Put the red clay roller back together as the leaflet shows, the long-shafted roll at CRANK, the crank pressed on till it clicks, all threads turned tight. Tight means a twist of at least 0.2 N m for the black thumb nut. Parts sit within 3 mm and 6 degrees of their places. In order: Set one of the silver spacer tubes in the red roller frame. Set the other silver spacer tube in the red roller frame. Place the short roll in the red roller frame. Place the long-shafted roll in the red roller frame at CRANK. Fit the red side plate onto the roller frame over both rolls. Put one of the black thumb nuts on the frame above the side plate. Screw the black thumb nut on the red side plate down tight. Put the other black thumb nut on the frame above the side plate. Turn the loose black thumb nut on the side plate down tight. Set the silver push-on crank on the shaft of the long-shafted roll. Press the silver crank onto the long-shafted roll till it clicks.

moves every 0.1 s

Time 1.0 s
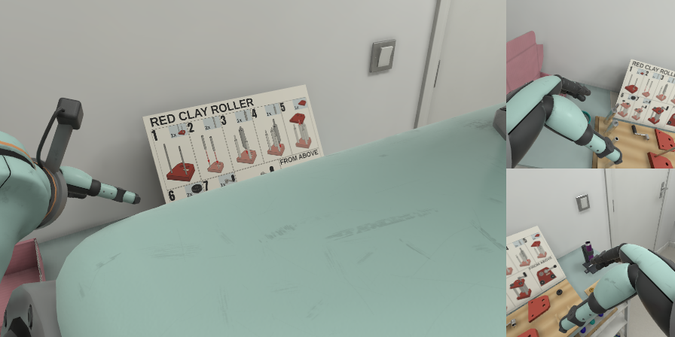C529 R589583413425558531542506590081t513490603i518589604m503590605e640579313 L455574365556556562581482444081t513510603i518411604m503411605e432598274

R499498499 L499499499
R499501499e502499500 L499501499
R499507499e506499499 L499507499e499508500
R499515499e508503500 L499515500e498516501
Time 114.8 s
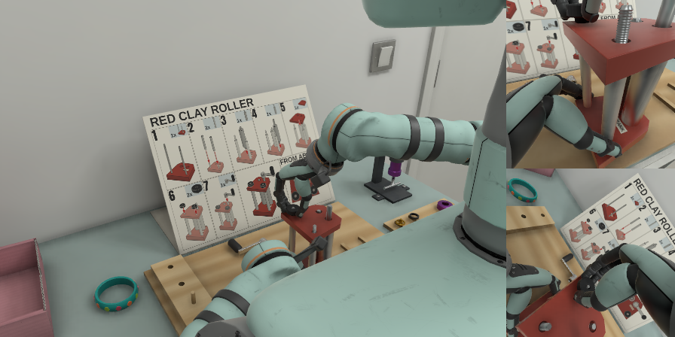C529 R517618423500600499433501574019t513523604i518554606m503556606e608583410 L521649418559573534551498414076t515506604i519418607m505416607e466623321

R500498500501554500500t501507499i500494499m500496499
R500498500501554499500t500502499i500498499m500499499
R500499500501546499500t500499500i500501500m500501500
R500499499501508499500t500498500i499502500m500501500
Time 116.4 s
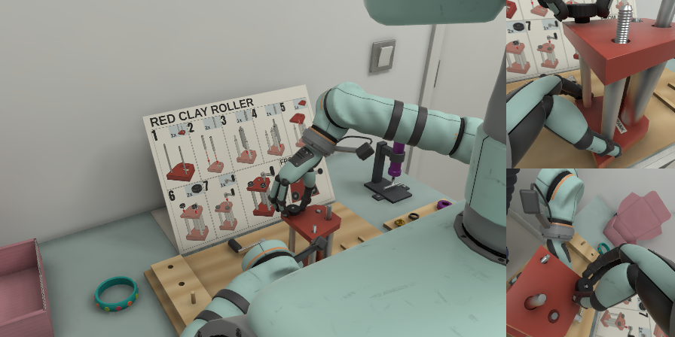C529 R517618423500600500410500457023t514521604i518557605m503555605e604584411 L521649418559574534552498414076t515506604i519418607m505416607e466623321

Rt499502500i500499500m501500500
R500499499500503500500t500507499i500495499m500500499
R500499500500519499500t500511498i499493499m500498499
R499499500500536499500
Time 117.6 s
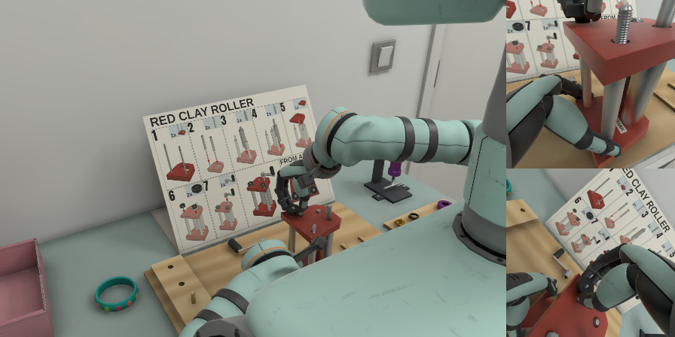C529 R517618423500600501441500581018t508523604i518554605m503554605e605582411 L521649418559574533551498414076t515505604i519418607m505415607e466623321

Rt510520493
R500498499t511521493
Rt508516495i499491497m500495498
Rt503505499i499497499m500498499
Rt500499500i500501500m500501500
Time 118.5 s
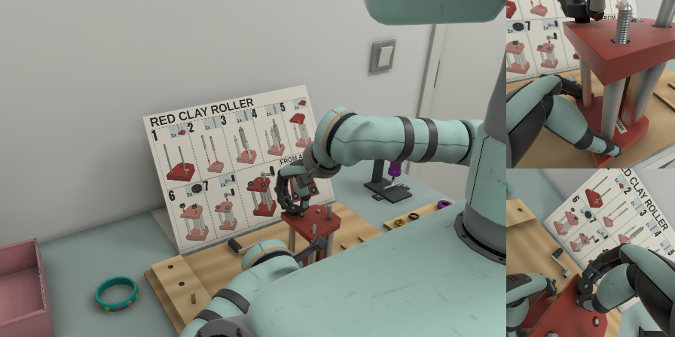C529 R517618424500600501442500582024t508520604i519557605m504558605e604582412 L521649418559574533551498414076t515505604i519418607m505415607e466623321

Rt503496500i500505500m500505500
Rt503497500i499504500
Rt503499500
hold
Rt502500500i500501500
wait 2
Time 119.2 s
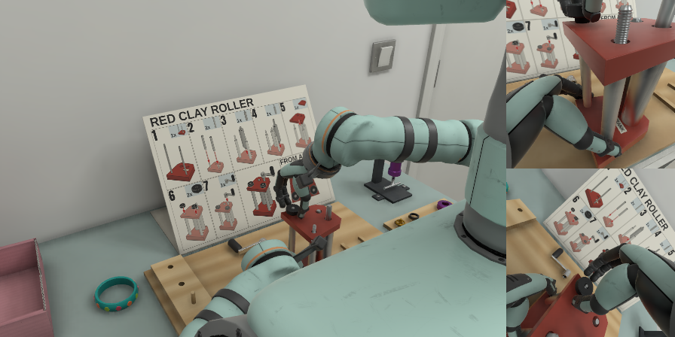C529 R517618424500600500442500582032t512517604i518562605m503562605e604582412 L521649418559574533551498414076t515505604i519418607m505415607e466623321

R500499499500497500500
R500499499499480500500
R500499499499463500500e518501493
R500498499500456500500
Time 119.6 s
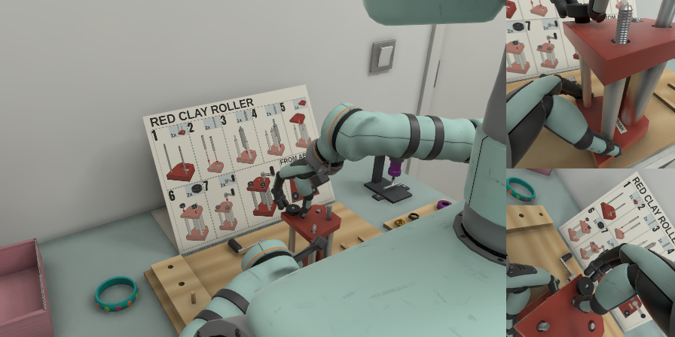C529 R517618423501600499421501561033t513517604i518562605m503562605e609582410 L521649418559574533551498414076t515505604i519418607m505415607e466623321

R500498499500455500500
R500498499500455501500
R500498500500455501500t500502500i500498500m500498500e493504502
R500498500500454500500t500504500i500496500m500496500
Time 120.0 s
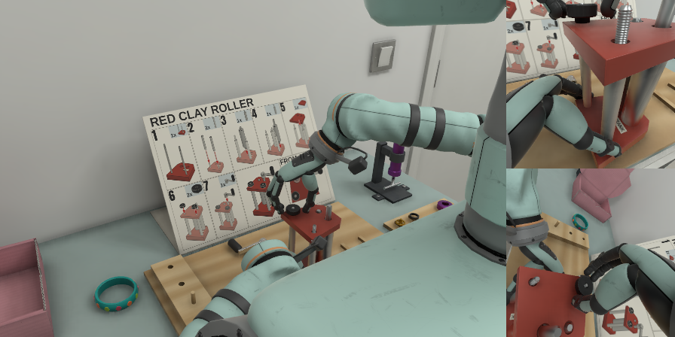C529 R517618423501600501400501497032t513517604i518562605m503561605e610582410 L521649418559574533551498414076t515505604i519418607m505415607e466623321

R499498499499457501500
R499498499499474501500t500504500i500496500m500496500
R499498499500495500500i500496500m500496500
R499498498500519499500t500498500i500496500m500496500
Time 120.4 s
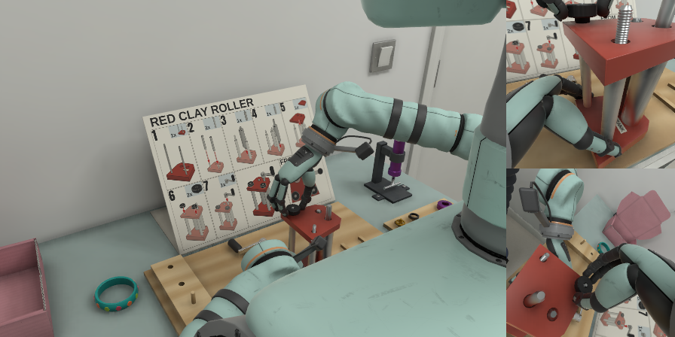C529 R517618424500600500409500459024t513520604i518557605m504556605e605583411 L521649418559573533551498414076t515505604i519418607m505415607e466623321

R500499499500537499500i500496500m500496500
R500499499501545500500i500501500m500496500e517496494
R500499499501546500500t501510498i499495498m500498499
R500499499500546501500t502521495i499488496m500495498
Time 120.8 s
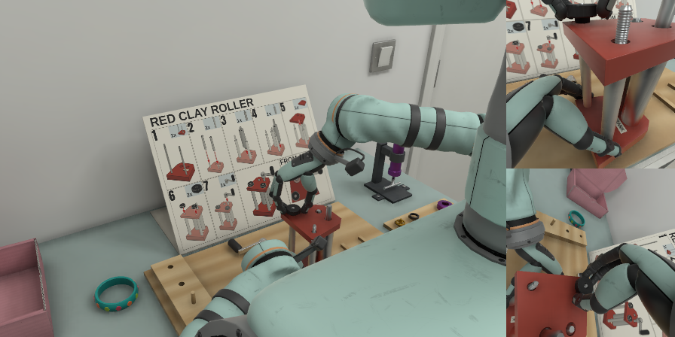C529 R517618424501600500402501520022t513520604i518555605m503554605e611580410 L521649418559574534552498414076t515505604i519418607m505415607e466623321

R499498499500543501500t503528491i499483494m500492496
R499497500501527500500t503524491m500491496
R499498500501509500500t505522492i499486495m500490496
Rt508525491i499486495m501489496
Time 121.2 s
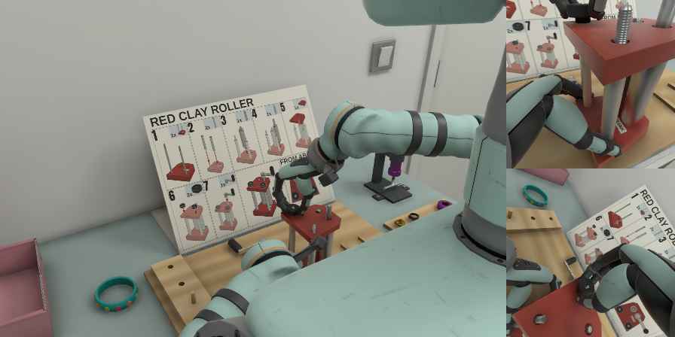C529 R517618423500600500418500558018t508523604i518552604m503555605e610580410 L521649418559573533551498414076t515505604i519418607m505415607e466623321

hold
R500499499
Rt509526490m500489495
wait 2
Rt509522492i499488495m500490496
R500498500t504510498i499495499m500496499
Rt500499500i500501500m500501500
Rt500499500i500501500
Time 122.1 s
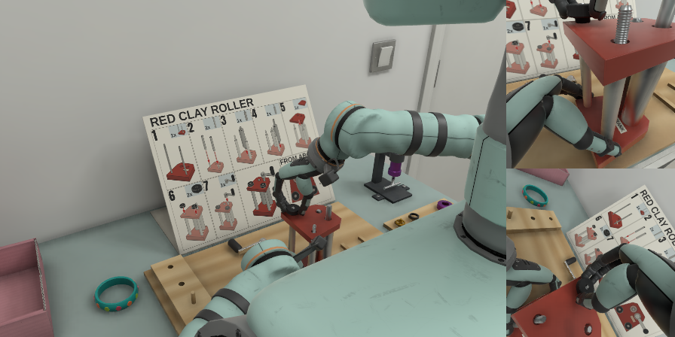C529 R517618423500600500418500557021t508521604i518553605m504556606e610580411 L521649418559574533551498414076t515505604i519418607m505415607e466623321

Rt500499500i500502500m500502500
Rt501499500i500502500m500502500
Rt501496500i500504500m500504500
Rt503495500i499507500m500505500
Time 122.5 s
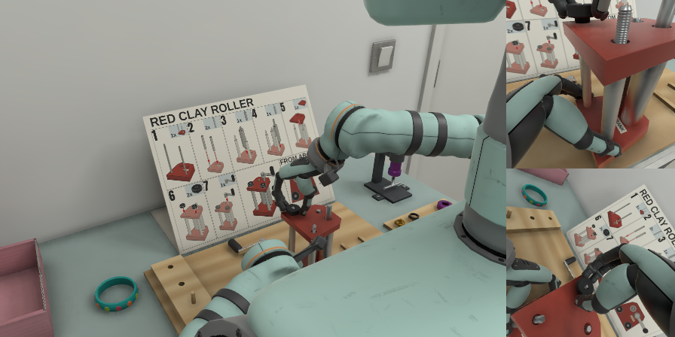C529 R517618424500600500418500558027t509519604i519557605m504559605e610580411 L521649418559574533551498414076t515505604i519418607m505415607e466623321

R500498499t503496500i499507500
Rt503499501
Ri500501501
Rt501501500
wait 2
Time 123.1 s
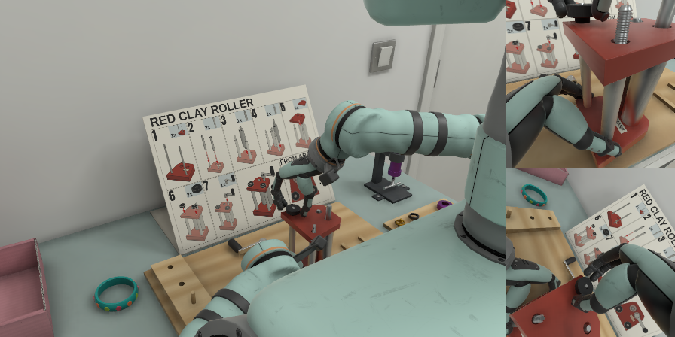C529 R517618424500600500418500558032t512517604i518562606m504562606e610580411 L521649418559574533551498414076t515505604i519418607m505415607e466623321

R500499499500499500500
R500499499500484500500
R500499499500466500500
R500499499500457500500
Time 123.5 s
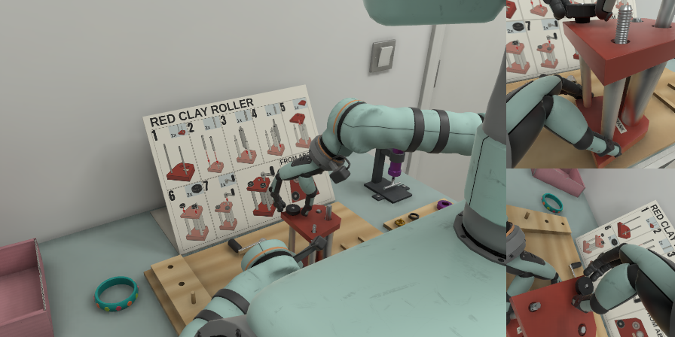C529 R517618423501600500406501535032t512517604i518562606m504562606e612579410 L521649418559574533551498414076t515505604i519418607m505415607e466623321

R500498499500454500500t500501500i500496499m500498499e494503502
R500498499500454500500t500504500i500493499m500494499
R499498499499455500500m500495500
R499498499499470501500t500504500i500495500m500496500
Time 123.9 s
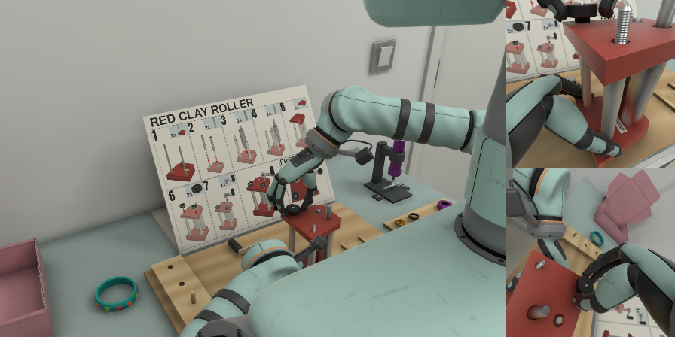C529 R517618424501600500406501466025t513519604i518557605m504558605e606580412 L521649418559574533551498414076t515505604i519418607m505415607e466623321

Rt500504500i500501500m500496500
R500499499500514499500t500499500m500495500
R500499499500535499500
R499499499501544500500t500503500i500497500m499500500e518495494
